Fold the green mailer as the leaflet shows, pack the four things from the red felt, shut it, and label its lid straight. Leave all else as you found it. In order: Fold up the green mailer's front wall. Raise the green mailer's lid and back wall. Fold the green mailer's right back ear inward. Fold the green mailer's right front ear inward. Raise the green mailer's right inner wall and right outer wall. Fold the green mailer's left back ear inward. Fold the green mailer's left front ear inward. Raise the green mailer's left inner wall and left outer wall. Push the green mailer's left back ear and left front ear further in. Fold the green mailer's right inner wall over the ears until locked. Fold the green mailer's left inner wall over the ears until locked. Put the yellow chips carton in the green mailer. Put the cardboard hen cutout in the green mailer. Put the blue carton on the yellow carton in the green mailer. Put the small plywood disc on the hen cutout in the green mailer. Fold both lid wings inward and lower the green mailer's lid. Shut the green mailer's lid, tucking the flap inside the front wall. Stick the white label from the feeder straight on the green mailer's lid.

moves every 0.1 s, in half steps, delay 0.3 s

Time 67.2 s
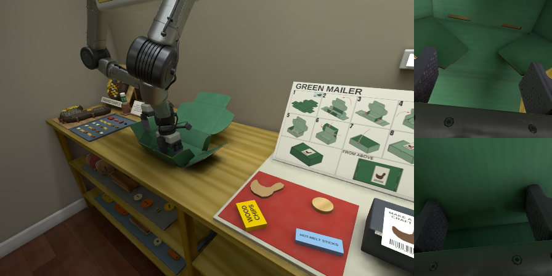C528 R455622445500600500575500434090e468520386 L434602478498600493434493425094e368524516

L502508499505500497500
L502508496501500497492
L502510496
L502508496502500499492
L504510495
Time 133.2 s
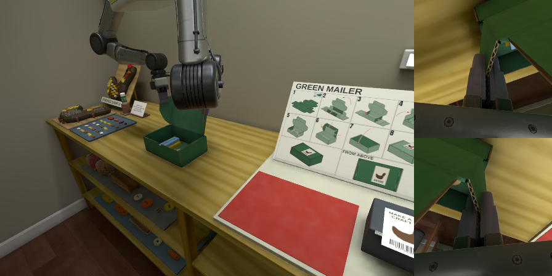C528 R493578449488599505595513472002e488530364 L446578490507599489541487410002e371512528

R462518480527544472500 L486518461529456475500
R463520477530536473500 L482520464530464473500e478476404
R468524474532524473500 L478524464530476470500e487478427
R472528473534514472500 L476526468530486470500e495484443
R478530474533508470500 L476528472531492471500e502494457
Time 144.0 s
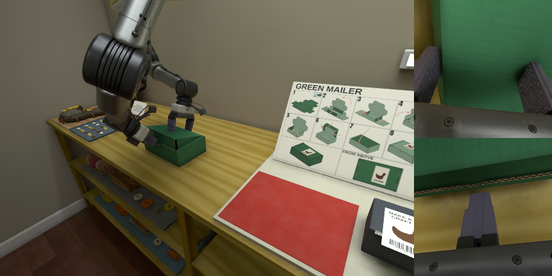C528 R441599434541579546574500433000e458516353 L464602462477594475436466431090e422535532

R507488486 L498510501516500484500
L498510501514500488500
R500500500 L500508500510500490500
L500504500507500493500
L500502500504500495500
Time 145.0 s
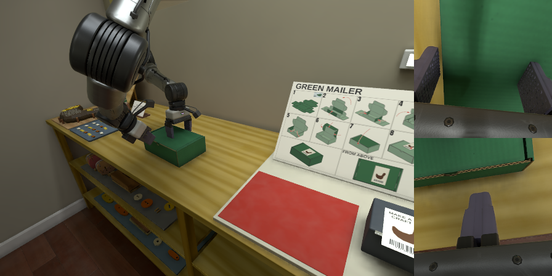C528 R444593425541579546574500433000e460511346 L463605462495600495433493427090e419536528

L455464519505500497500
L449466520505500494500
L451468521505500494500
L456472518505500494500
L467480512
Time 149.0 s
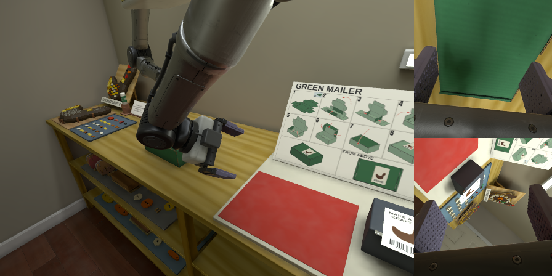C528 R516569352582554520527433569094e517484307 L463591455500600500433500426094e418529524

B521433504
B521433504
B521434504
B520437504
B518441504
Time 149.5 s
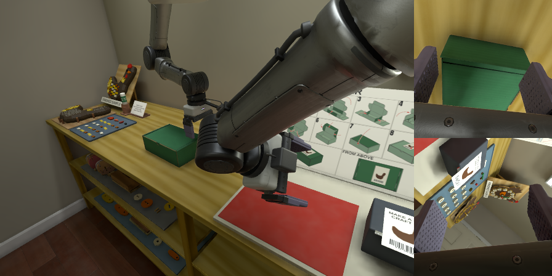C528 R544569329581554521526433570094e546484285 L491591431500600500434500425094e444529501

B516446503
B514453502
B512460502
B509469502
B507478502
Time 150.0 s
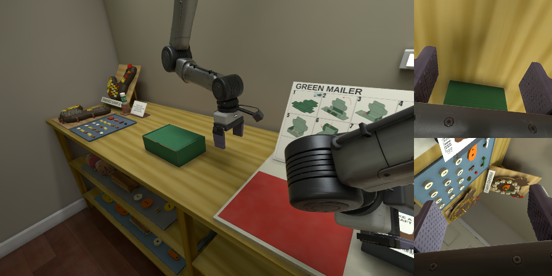C528 R571569308581554523525433570094e574484263 L516591410500600500435500424094e469529478

B504487501
hold
hold
hold
hold
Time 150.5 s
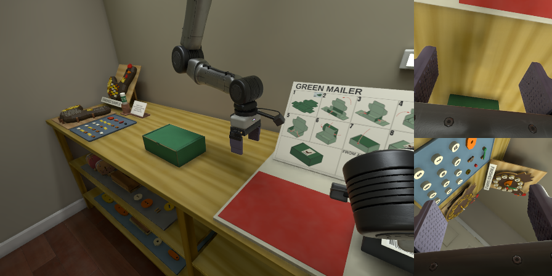C528 R582569300581554523525433570094e587484253 L527591401500600500435500424094e481529467

hold
R499508503507496500460
R501520504514492500460
R500536507526488499460
R500550510537482497460
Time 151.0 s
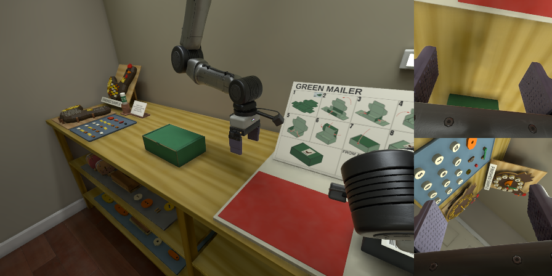C528 R581569300581554525524432569094e586484254 L526591402500600500435500424094e481529467

R498560511544480497460
R500564510548478496460
R500564510548476496464
R500562510547476497500
R498562511545478498500
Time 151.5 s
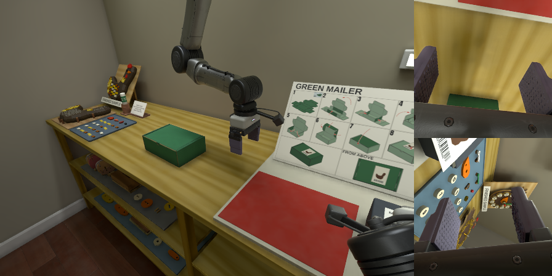C528 R581583303576538553513412545054e583494259 L526591402500600500435500424094e481529467

R501556512540480499500
R506546515530484499500
R511534517519490499500
R514524517
R517516518503500501485
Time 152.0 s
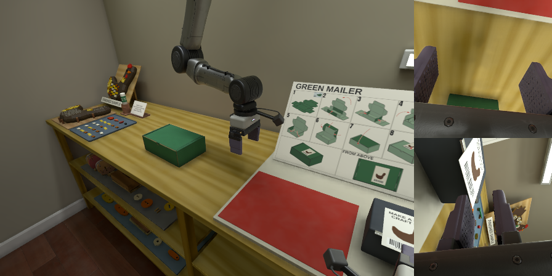C528 R581597306563512577505401511024e577514274 L526591402500600500435500424094e481529467

R518508519
R518504519
R516502516
R512502514
R508500509
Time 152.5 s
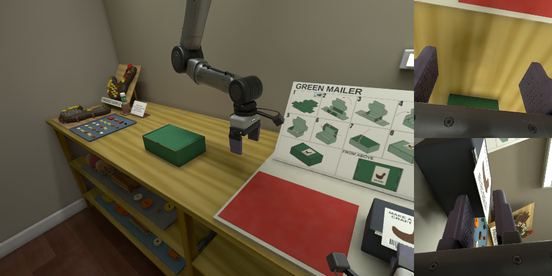C528 R585601311562508578505400506023e577518279 L526591402500600500435500424094e481529467

hold
hold
hold
hold
hold
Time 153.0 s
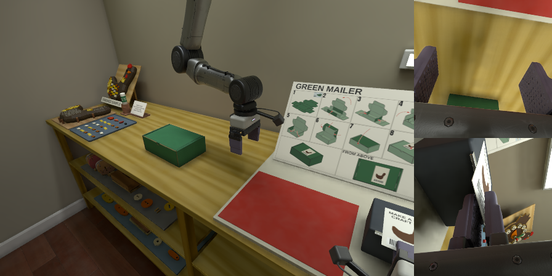C528 R587601313562508578505400507009e579518279 L526591402500600500435500424094e481529467

R498500501
hold
hold
hold
R500500500500500500497
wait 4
R500500500500500500497
hold
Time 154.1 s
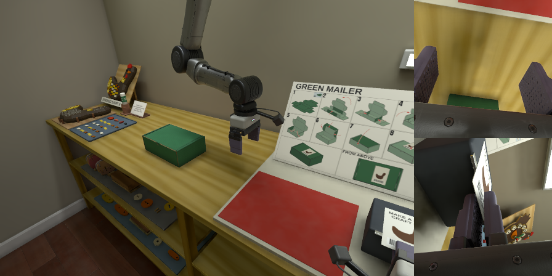C528 R587601313562508578505400507001e579518279 L526591402500600500435500424094e481529467

hold
hold
hold
R499498498
R499492498
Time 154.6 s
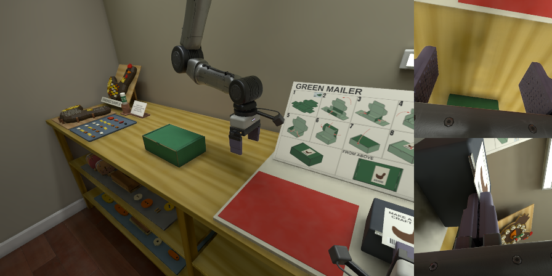C528 R587601313562507578505400506000e579518279 L526591402500600500435500424094e481529467

R498480497
R494470495498500501500
R490458492497500502500
R489452495497500502500
R486448500495500503500
R477450509495500503500
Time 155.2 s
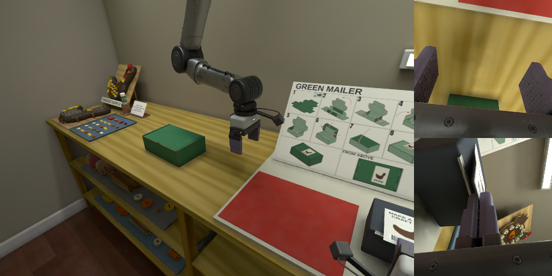C528 R586596313562509578506400507000e582512273 L526591402500600500435500424094e481529467

R464464532496504505500
R454480558496506505500
R446492580496508505500
R445500590497508502500
R441502595497508502500
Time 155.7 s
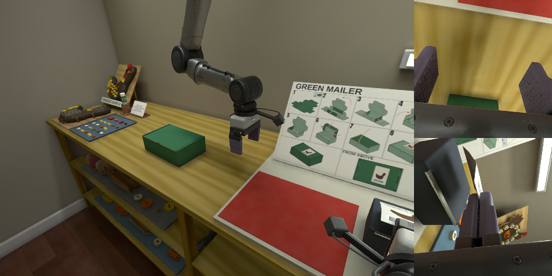C528 R580585316563515576510401511000e583505266 L527591401500600500435500424094e481529467

R440504596496508505500
R440502594496508505500
R442502593497508502500
R440502594497508502500
R440504594496510505500
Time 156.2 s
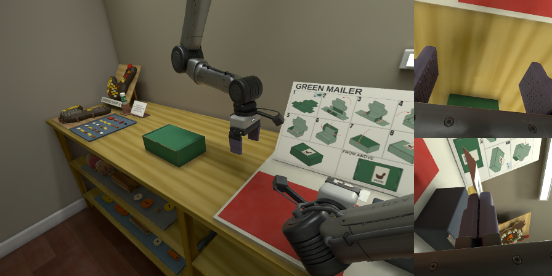C528 R564585340568520570514402514000e569513274 L526591402500600500435500424094e481529467

R443504590496508505500
R450502583498506504500
R462500562497506502500
R475500541
R488500518
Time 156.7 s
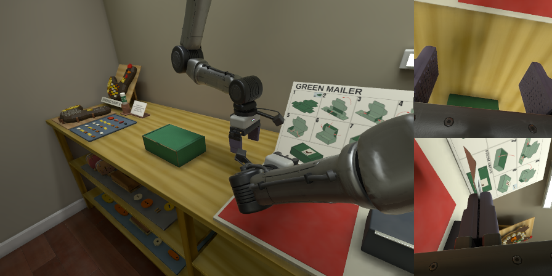C528 R549585364573524564518403516000e553521288 L526591402500600500435500424094e481529467

hold
R500502500
hold
R500500500
B500501500
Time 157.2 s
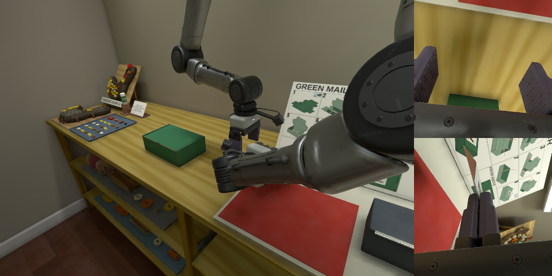C528 R544585372574526562519403517000e549522292 L526591402500600500435500424094e481529467

B499505501
B496512502
B493521503
B492530505
B490538506
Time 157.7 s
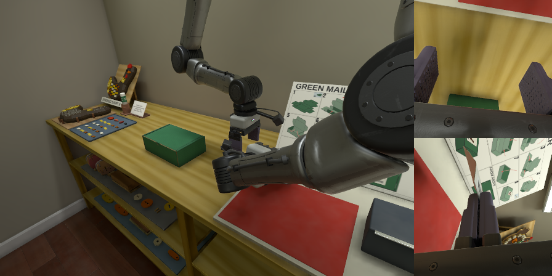C528 R543585372574526562519403517000e547522294 L526591402500600500436500424094e479529469

B487545508
B485552509
B485557510
B484562510
B483566511
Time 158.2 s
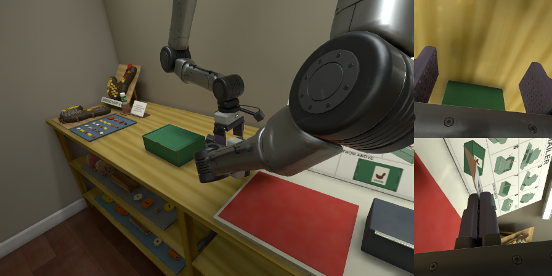C528 R528585385572526564519403517000e533522308 L510591414500600500437500422094e460529481

B483568511
B484569511
B484569511
B485569511
B486567511
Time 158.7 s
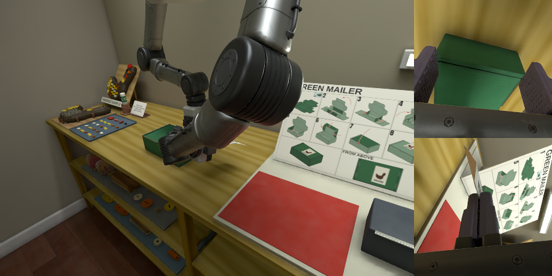C528 R504585406570526566519403518000e514522327 L485591435500600500440500420094e436529497

B487563511
B488559510
B490554509
B492547508
B493539506
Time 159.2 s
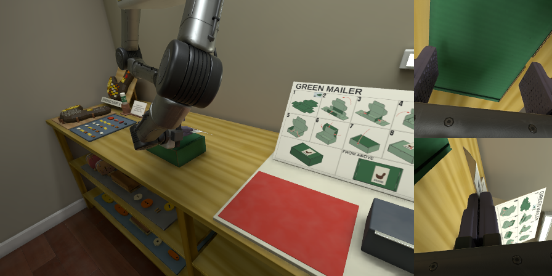C528 R474585431567526569518403519000e485522355 L454591459500600500444500417094e399529522

B495531505
B497523504
B498514502
hold
hold
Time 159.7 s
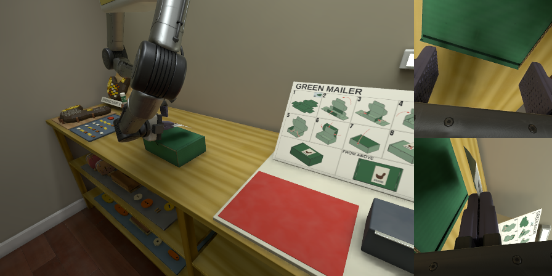C528 R458585445566526571517403519000e474522367 L437591472500600500445500416094e384529532

hold
hold
hold
hold
L500500500500500500460
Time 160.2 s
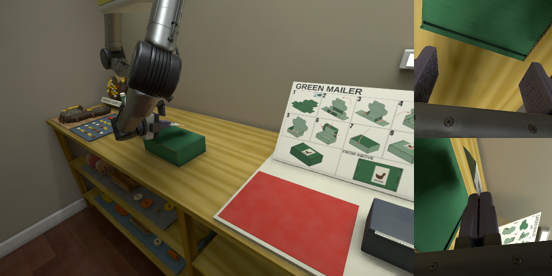C528 R456585447565526571517403519000e471522369 L435591475500600500446500416094e381529534

R498504501 L500500500500500500460
R497510499 L500500500500500500460
R494518499 L500500500500500500460
R493522497 L500500500500500500460
R492526498 L500500500500500500460
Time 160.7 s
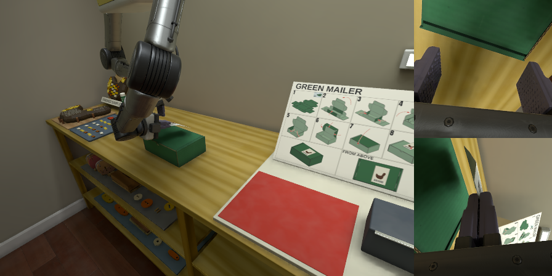C528 R456586447565526571517403519000e471523370 L435591475500600500446500416079e381529534

R492528498 L500500500500500500460
R493526497500502500500 L505500497500500500460
R496524498 L513502494500502500460
R497522495 L525504488500504500462
R497522495 L538506481500506500500
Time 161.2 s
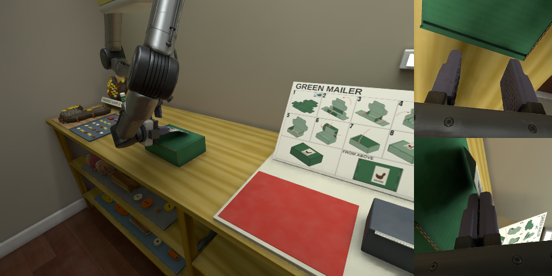C528 R454592447565525571517403519000e469525374 L435591475500600500446500416042e381529534

R495520496 L549508476500508500500
R498520497 L551510475500508500500
R499518498 L552510474500508500500
R499516498 L552510474500508500500
R499512498 L552510474500510500500
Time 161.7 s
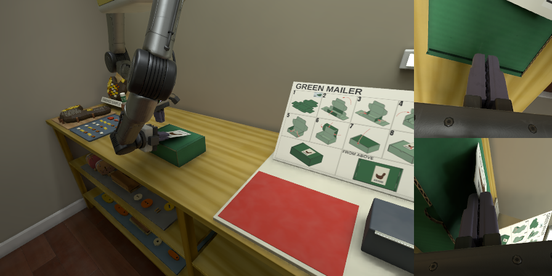C528 R453599446566525571517403519000e467527379 L445593470500600500441500419000e390534529

R499508498 L552508474500508500500
R497504499 L552508474500508500500
L549512476500508500500
L540518480500508500500
L529524485
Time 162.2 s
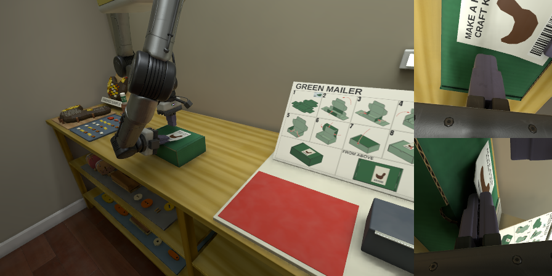C528 R453601445566525571517403519000e466528382 L459596463500600500435500424000e403538521

L516528492498502501500e523502494
R500500500 L508530497
L503526501
L499520498
L499512498
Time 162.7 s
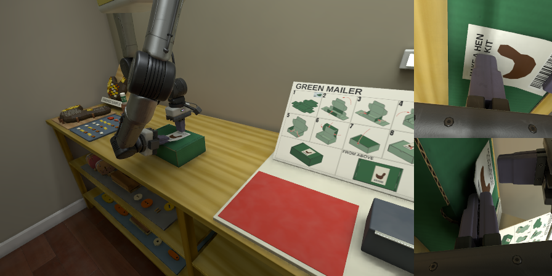C528 R453601445566525571517403519000e466528382 L466602460499600500432500427000e411539518

L500510500
hold
hold
L500508500500500500500
hold
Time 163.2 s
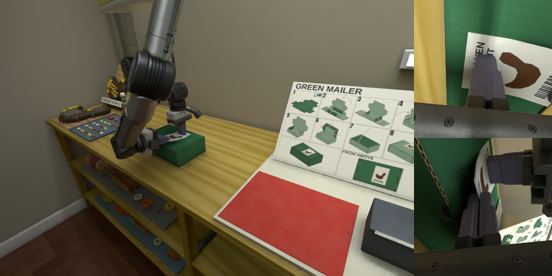C528 R453601445566526571518403519000e466528382 L466604460500600500432500427000e411539517

R500500500500500500510
R500500500500500500506
R500498500500500500511
R500496500
R500494500500500500514
R500494500
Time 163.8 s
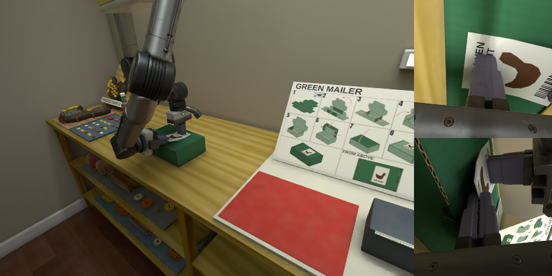C528 R453601445566525571518403518000e466528382 L466604460500600500432500427000e411539517

R499494498
R497494495
R493496490
R488496486
R485496481498500501505
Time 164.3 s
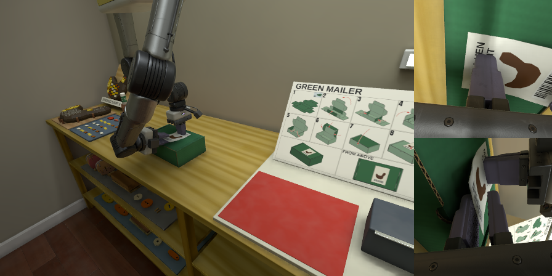C528 R452600445566526571518403518014e466527381 L466604460500600500432500427000e411539517

R483494475 L500506500
R483488468497500502507 L500500500500500500510
R484482458493498504500 L497494499500500500507
R488476450491500508513 L494486495500500500516
R491472444490500510500 L487482485
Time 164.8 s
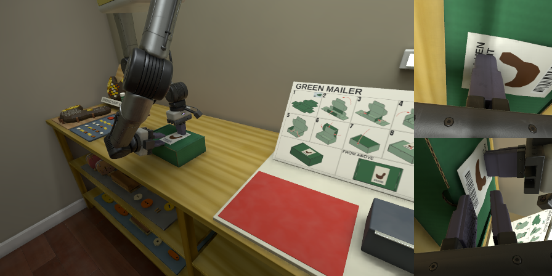C528 R448598440566527570519404520026e465525378 L466604460500600500432500427000e411539517

R499470442487500513525 L479486476500500500520
R516470441484500516500 L469492468
R536468442481500518532 L466496465
R550466442477500520500 L469500468
R557466442477500523528 L479508476
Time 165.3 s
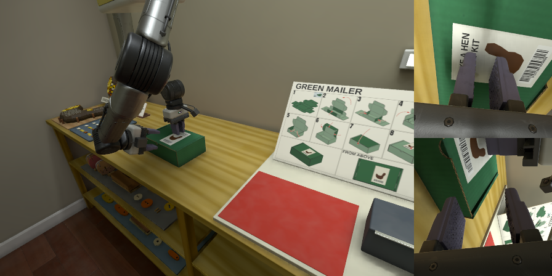C528 R447592427563540567527408529053e467518365 L463601457500600500432500427024e409539516

R558468443477500523500 L488514486
R551472451480500521500 L494518495
R539478464484500516500 L497518499
R523486477490500510500 L498514501
R512494489 L500508500502500499500
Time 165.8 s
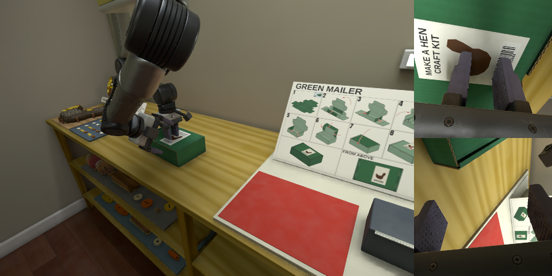C528 R462583411551566555545425548094e487501343 L457603450500600500432500427027e406539511

L500508500503500498500
L498506501504500495500
hold
L498506501
hold
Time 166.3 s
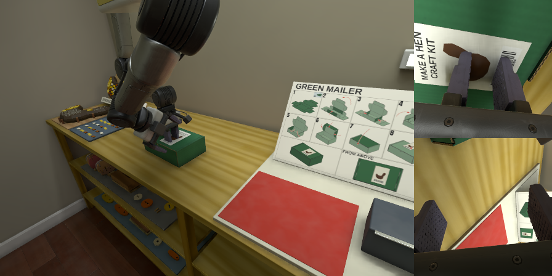C528 R465581408548571552548429552094e491497341 L457605450502600502432502427027e406539510

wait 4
R502498499
hold
hold
hold
L499500503
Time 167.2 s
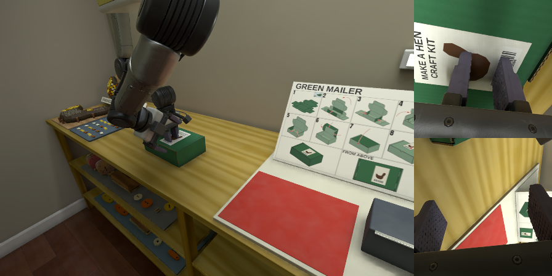C528 R466581408548570552548429552094e491497341 L457605450502600502432503427027e406539510

L499492503500500500512
L498480504498500501500
L494466509496500505533
L484458523e484496533
L474454540498500501540e472492548
L461450556e458486560
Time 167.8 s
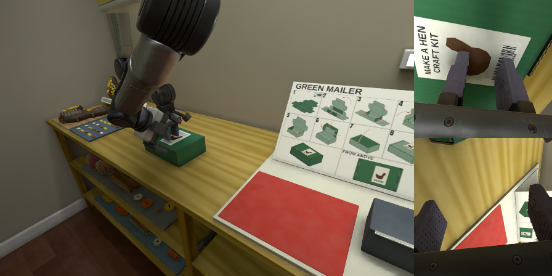C528 R466580407548570552548429552094e491497341 L456601451501600501432501427042e404539512

L453448563500500500534e452480564
L455450565
L458454560
L469464547
L478476532
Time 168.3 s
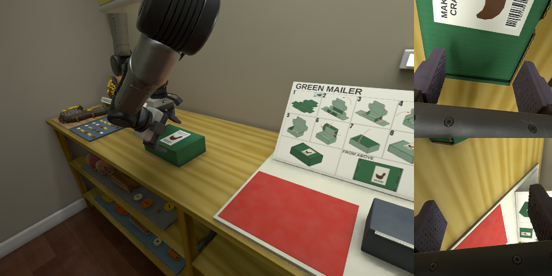C528 R466580408548570552548429552094e491497341 L446588464500600500432500427087e394535527

L490488517
hold
hold
hold
hold
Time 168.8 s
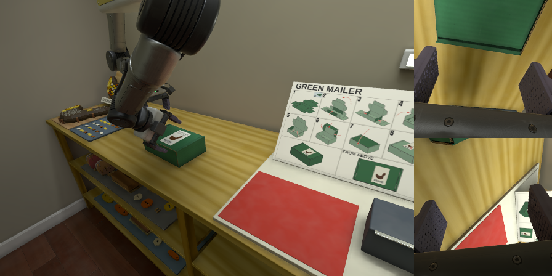C528 R466581408548570552548429552094e491497341 L441582472500600500432500427094e388532534

hold
hold
hold
hold
hold
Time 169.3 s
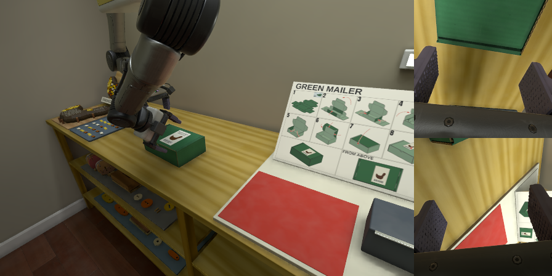C528 R466581408548570552548429552094e491497341 L441582471500600500432500427094e388532534

hold
hold
hold
hold
hold
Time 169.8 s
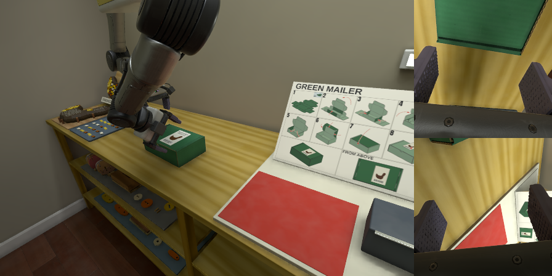C528 R466581408548570552548429552094e491497341 L441582471500600500432500427094e388532534

done
